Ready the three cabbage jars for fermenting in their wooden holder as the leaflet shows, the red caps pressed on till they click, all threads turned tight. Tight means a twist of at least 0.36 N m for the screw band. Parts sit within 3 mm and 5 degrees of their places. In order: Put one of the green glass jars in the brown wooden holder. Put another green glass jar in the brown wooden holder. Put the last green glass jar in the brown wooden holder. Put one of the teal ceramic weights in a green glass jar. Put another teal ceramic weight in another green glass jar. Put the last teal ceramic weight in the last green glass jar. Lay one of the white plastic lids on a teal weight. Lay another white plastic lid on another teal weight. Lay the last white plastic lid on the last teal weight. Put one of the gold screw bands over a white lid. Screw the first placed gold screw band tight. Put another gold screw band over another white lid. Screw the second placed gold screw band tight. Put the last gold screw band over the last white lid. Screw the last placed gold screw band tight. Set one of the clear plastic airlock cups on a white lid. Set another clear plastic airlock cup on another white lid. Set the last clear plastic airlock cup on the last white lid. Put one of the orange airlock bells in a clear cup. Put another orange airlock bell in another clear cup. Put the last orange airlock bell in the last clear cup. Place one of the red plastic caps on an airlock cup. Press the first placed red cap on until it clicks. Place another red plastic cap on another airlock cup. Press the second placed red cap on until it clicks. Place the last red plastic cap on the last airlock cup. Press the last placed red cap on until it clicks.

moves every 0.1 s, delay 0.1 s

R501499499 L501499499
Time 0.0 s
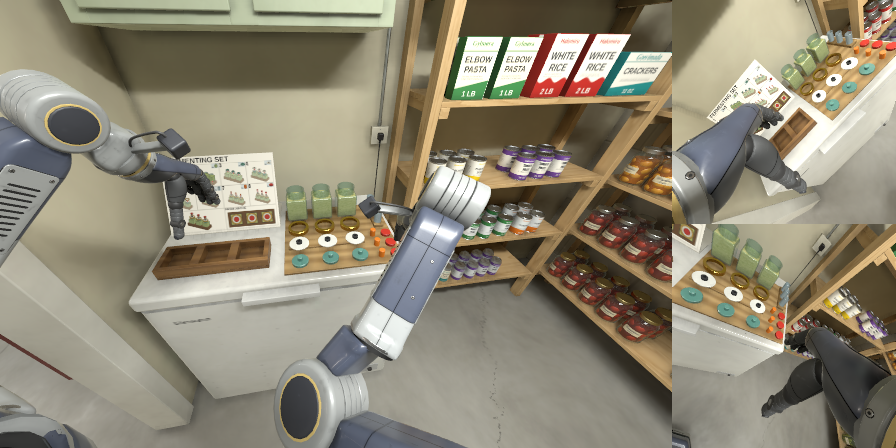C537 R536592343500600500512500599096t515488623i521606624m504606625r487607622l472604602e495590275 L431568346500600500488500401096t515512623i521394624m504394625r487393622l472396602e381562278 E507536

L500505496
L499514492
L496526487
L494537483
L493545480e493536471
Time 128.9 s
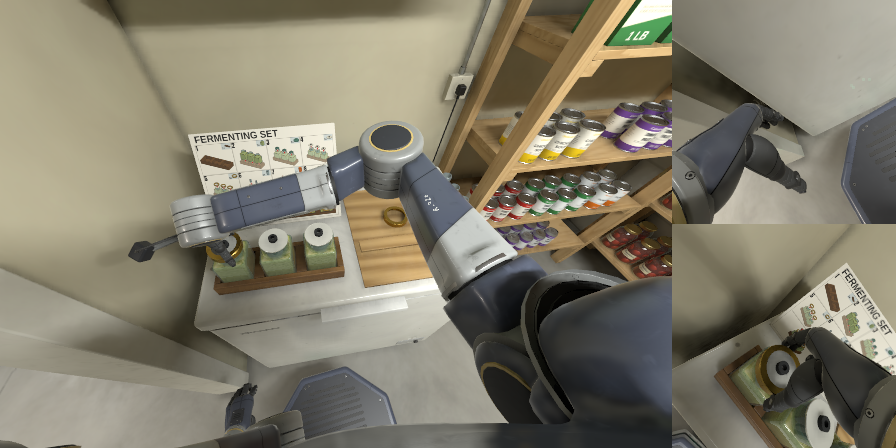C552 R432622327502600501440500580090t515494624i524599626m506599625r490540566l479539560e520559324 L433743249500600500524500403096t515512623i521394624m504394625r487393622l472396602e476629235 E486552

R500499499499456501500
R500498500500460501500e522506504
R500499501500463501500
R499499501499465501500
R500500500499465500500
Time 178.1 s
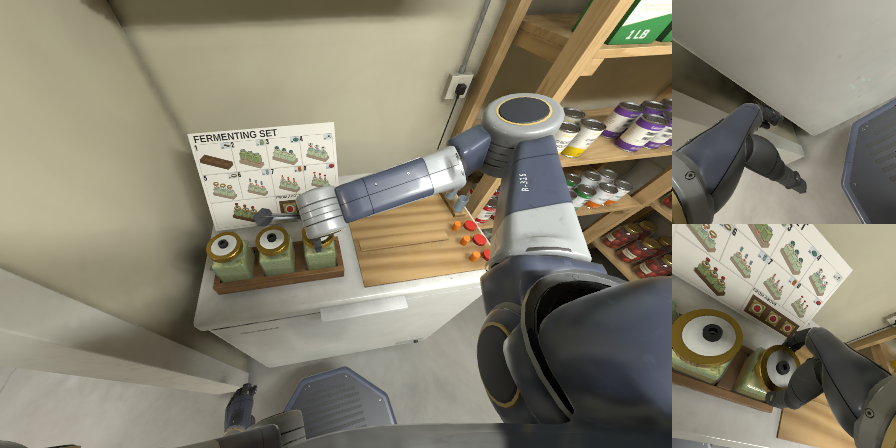C552 R488621336499600500505500600074t515504624i523593625m506592625r490543556l478541551e564550327 L433742249500600500524500403096t515512623i521394624m504394625r487393622l472396602e476628235 E486552

R499500499500554499500t502518500i499493501e444490501
R499501499499554499500t502518500m501492500e448475495
R499500499499553499500t503521499i499492500m500491499e455472491
R500500499499548499500t503526498i499489500m500488499e464479490
R499500499500541499500t503527498i499488501m500487499e476491493
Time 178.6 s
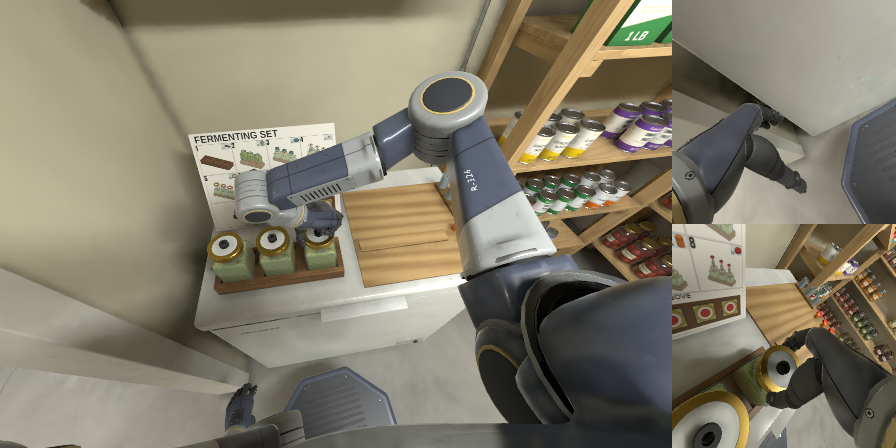C552 R488622336500600500586500551074t515504624i523593625m506592625r490543556l478541551e537544327 L433742249500600500524500403096t515512623i521394624m504394625r487393622l472396602e476629235 E486552

R500499499500532500500t503526498e484497496
R500500499499523500500t503518500i499492501m500491500e489495496
R500500499499513500500t501505500i500498500m500497500
Rt500499500i500501500m500501500
Rt500498500i500502500m500502500
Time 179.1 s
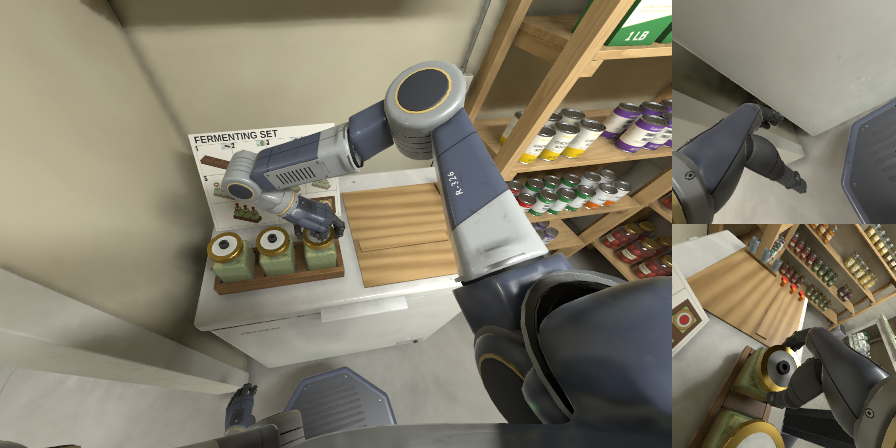C552 R488622336500600500600500509075t515503624i523594626m506593625r490543556l478541551e529540324 L433742249500600500524500403096t515512623i521394624m504394625r487393622l472396602e476629235 E486552

Rt500497500i500503500m500503500
Rt500495500i500504500m500504500r500500501
R500499499t500492500i500504500m500506500r500499502l500499501
Ri500502500m500503500r500498506l501498505
Rt501497500r500499504
Rt501500500r500497504
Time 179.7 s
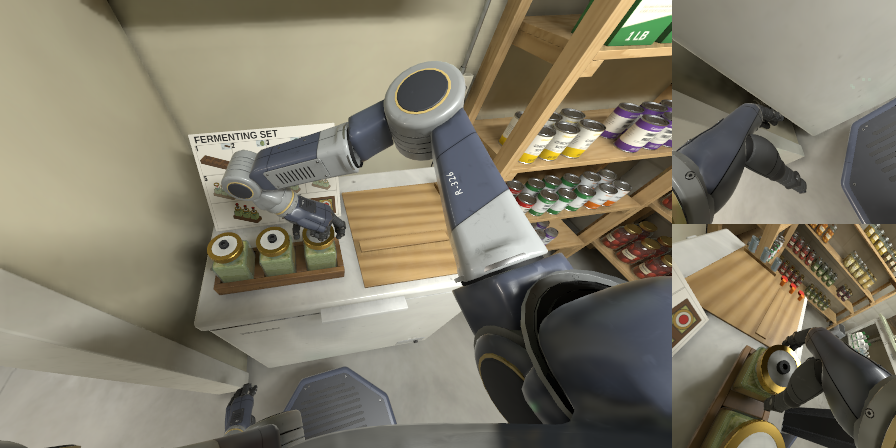C552 R488622336500600499600500509091t514494624i523600626m506600625r490542558l478540553e528540324 L433742249500600500524500403096t515512623i521394624m504394625r487393622l472396602e476629235 E486552

R501500499500498500500r500498504l500500502
R501500499500490500500m501500500
R501499499500481500500l500500502e503491498
R501499498500471500500r500501501
R501499498500462500500r500501501l500500502e511485497
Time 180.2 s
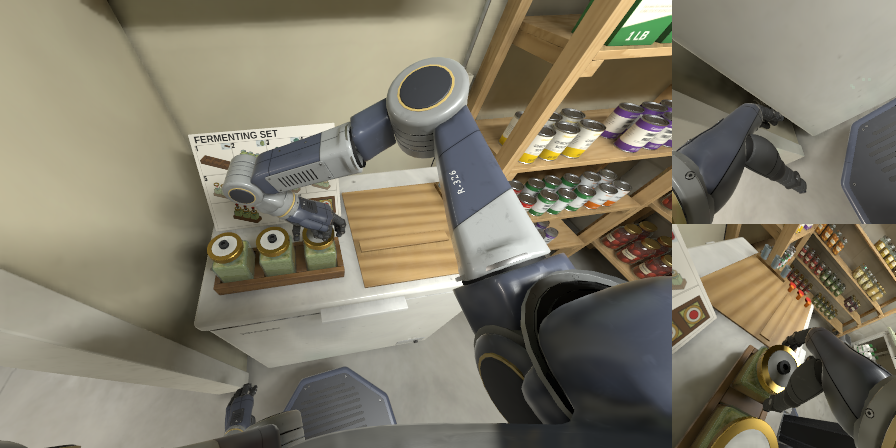C552 R488622336500600499597500524090t515494624i523599626m506600625r490539564l478539557e529539324 L433742249500600500524500403096t515512623i521394624m504394625r487393622l472396602e476629235 E486552

R501499498500454500500r500501501
R502500498500449500500e531497504
R501500498500448501500l501500501e542505507
R501500499500448501500e549507505
R501499499500447501500
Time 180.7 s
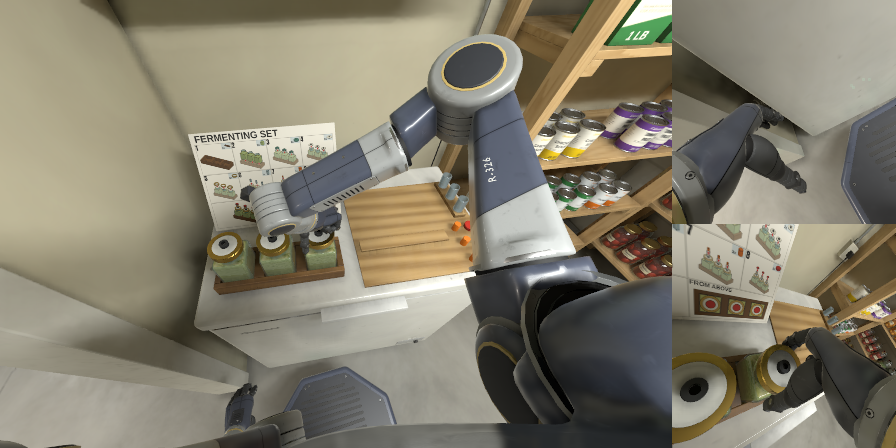C552 R488622336501600500544500590090t515494624i523599626m507600625r490540566l478539559e543534325 L433742249500600500524500403096t515512623i521394624m504394625r487393622l472396602e476629235 E486552

R501499499500448501500
R501499499500451500500e553502490
R501499499500455500500e554514490
R501500500500460501500e548518489
R501500501500466501500e536515489
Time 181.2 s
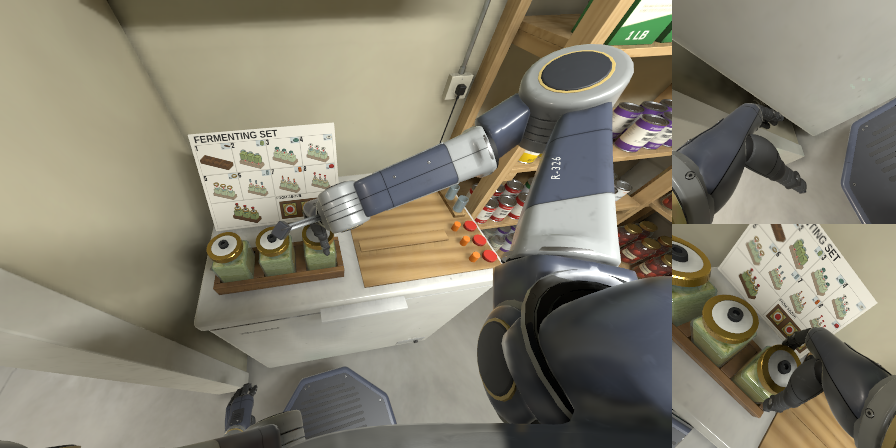C552 R488622335501600500452501588090t515494624i523599626m507600625r490540566l479539560e571537321 L433742249500600500524500403096t515512623i521394624m504394625r487393622l472396602e476629235 E486552

R501500501500469501500e526511490
R500499500499470501500e522513492
R500499500500472500500e516514495
R500500501500472500500
R500500500500472500500e509527500
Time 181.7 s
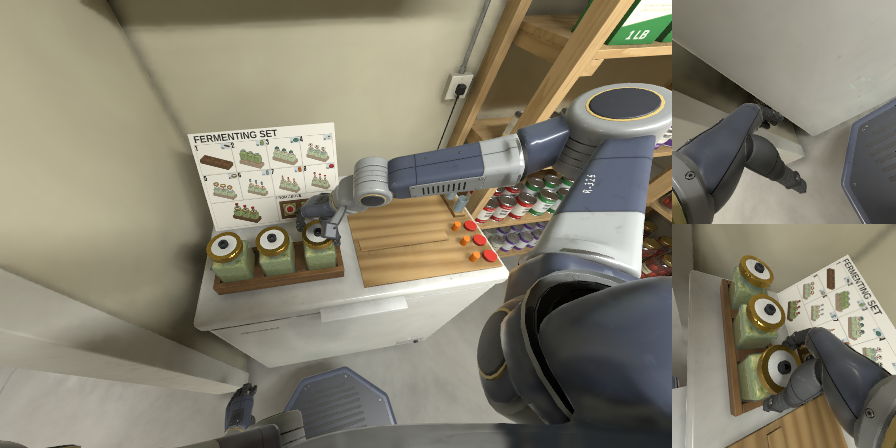C552 R489622336501600500411500545090t515494624i523599626m507600625r490540566l479539560e585544317 L433742249500600500524500403096t515512623i521394624m504394625r487393622l472396602e476629235 E486552

R500500500500470500500
R500500499500465500500
R500499499500462501500
R499499499500458500500e481527511
R499500500501452500500
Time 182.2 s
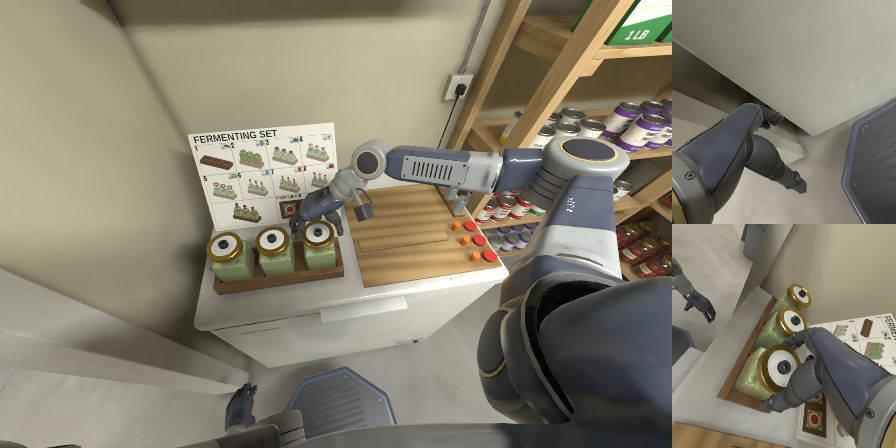C552 R489622336500600500401500486090t515494624i523599626m507600625r490540566l479539560e586562318 L433742249500600500524500403096t515512623i521394624m504394625r487393622l472396602e476629235 E486552

R498500500501447500500e457511519
R499500500500446500500
R499499500500446499500e445495517
R499500499501446499500
R498499499501450499500e449493507
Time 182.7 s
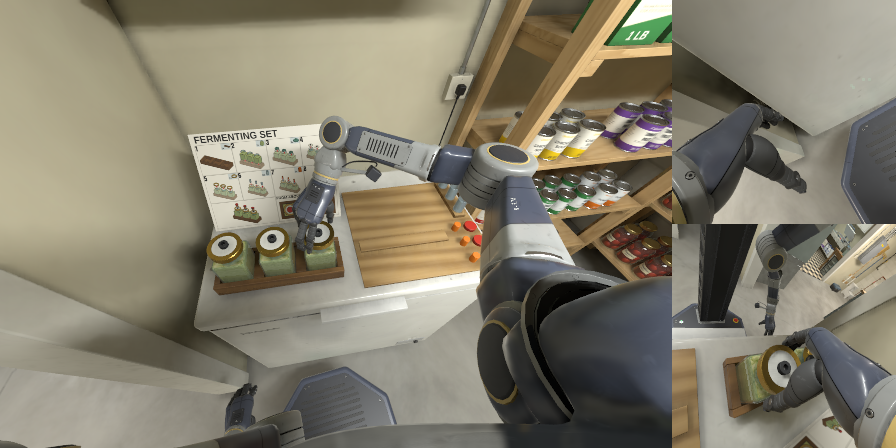C552 R488622336499600499456499410090t515494624i523599626m507600625r490540566l479539560e564567327 L433742249500600500524500403096t515512623i521394624m504394625r487393622l472396602e476629235 E486552

R499499499501456499500
R500500500501464499500e466491501
R500500500501472499500e475484500
R500499500501483500500
R500499499501493500500
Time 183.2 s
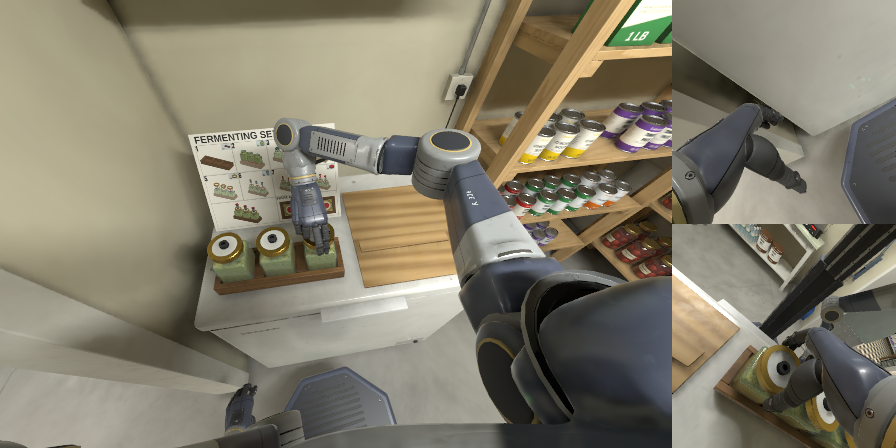C552 R488622336499600499530499405090t515494624i523599626m507600625r490540566l479539560e543563329 L433742249500600500524500403096t515512623i521394624m504394625r487393622l472396602e476629235 E486552

hold
hold
Rt500502500
Rt500510500i500492500m500491500
Rt500506501i500498500m500498500
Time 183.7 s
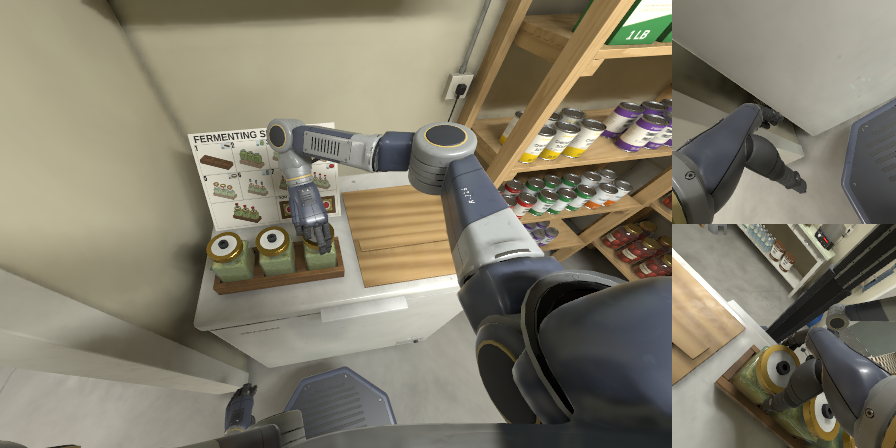C552 R488622336500600499536500407089t515496624i523599626m507599625r490540566l479539560e542561329 L433742249500600500524500403096t515512623i521394624m504394625r487393622l472396602e476628235 E486552

Rt500520501i500491501m499490500r500500498l500500498
Rt500504500i500502500m500495500r500500501l500499500
Rt500499500m500500499r500500501l500500501
Rt501516500i500493501m500492500r500500499l500500499
R501499499t502535497i499483501m500483499r500500497l500500497
Rt503545492i499478500m500478497l501500497
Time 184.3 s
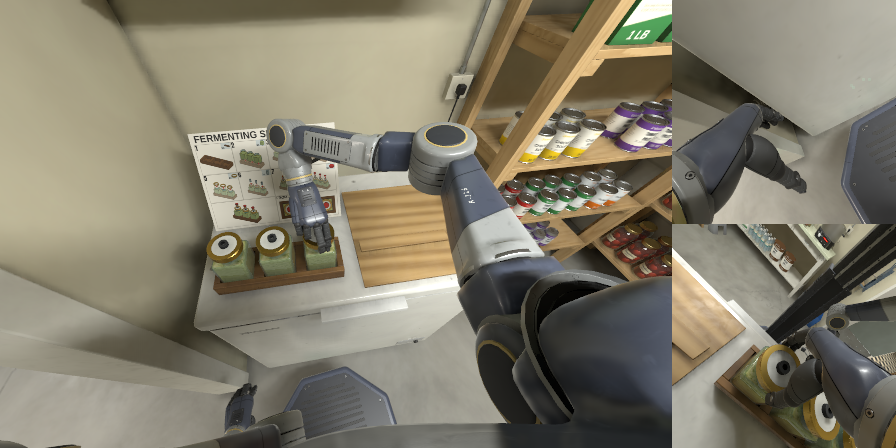C552 R488622336500600500536500407076t515503625i523595626m506594625r490540566l479539559e542561329 L433742249500600500524500403096t515512623i521394624m504394625r487393622l472396602e476628235 E486552

Rr500500497l501501497
Rt503545491i499478499m500477496r500500497e499506500
Rt504544491l500500498e499513500
R501499499500504500500r499500497l500500498
R501499499500512500500t504542492i498479500m499478497l500500498
